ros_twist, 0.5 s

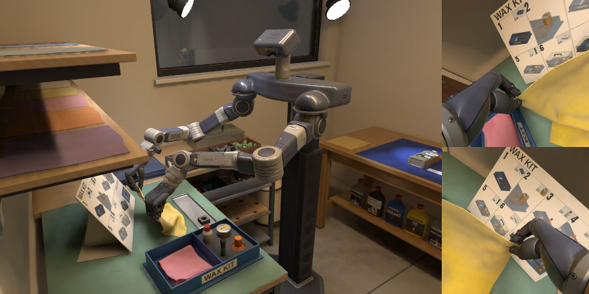R 640 -220 943, 0 14 -99, 100 1 0, 0, tips 14 40 125, 24 50 125, 7 52 127, -10 43 56, -22 42 51. L 646 19 944, 0 -8 -100, -100 6 0, 0, tips 16 -40 124, 25 -50 126, 6 -48 125, -10 -43 56, -22 -42 51. Base. Camera 955 988 1576, -49 -80 -35, -85 53 -3

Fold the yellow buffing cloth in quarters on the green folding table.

right_twist: {linear: {x: -0.017, y: 0.001, z: 0.021}, angular: {x: 0.00, y: 0.00, z: 0.00}}
right_gripper: {position: 0.000}
right_thumb: {thumb_x: 0.000, thumb_y: 0.000, thumb_z: 0.000}
right_index: {index_x: 0.000, index_y: 0.000, index_z: 0.000}
right_middle: {middle_x: 0.000, middle_y: 0.000, middle_z: 0.000}
right_ring: {ring_x: 0.000, ring_y: 0.000, ring_z: 0.000}
right_little: {little_x: 0.000, little_y: 0.000, little_z: 0.000}
left_twist: {linear: {x: -0.018, y: 0.001, z: 0.022}, angular: {x: 0.00, y: 0.00, z: 0.00}}
left_gripper: {position: 0.000}
left_thumb: {thumb_x: 0.000, thumb_y: 0.000, thumb_z: 0.000}
left_index: {index_x: 0.000, index_y: 0.000, index_z: 0.000}
left_middle: {middle_x: 0.000, middle_y: 0.000, middle_z: 0.000}
left_ring: {ring_x: 0.000, ring_y: 0.000, ring_z: 0.000}
left_little: {little_x: 0.000, little_y: 0.000, little_z: 0.000}
cmd_vel: {linear: {x: 0.000, y: 0.000}, angular: {z: 0.000}}
